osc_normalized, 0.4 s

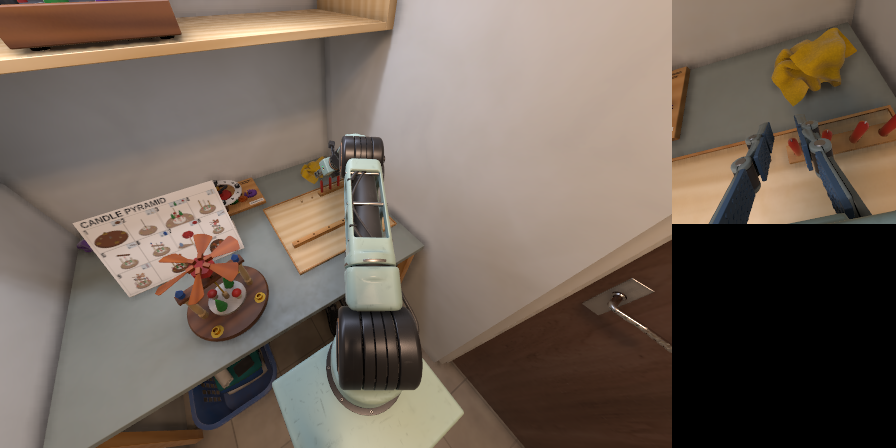R 792 -328 143, 70 2 -71, 1 -100 -2, 30. Base. Camera -13 93 788, 56 -35 -75, -53 -85 0

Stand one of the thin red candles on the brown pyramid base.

[0.005, -0.008, -0.037, 0.000, 0.008, -0.009, 0.56, 0.000, 0.000, 0.000]
